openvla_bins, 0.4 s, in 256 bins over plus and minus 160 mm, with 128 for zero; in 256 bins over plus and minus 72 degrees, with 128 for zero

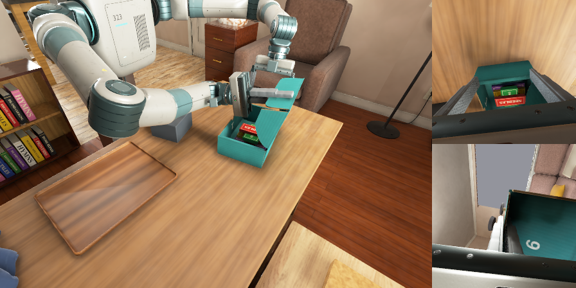R 202 -130 616, 88 14 -45, 17 80 58, 5. L 186 -153 845, -14 88 44, 90 30 -31, 118. Base. Camera 522, 2 -75 -66

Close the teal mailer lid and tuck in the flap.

116 118 127 149 101 161 28 126 135 135 129 131 129 236 128 128 128
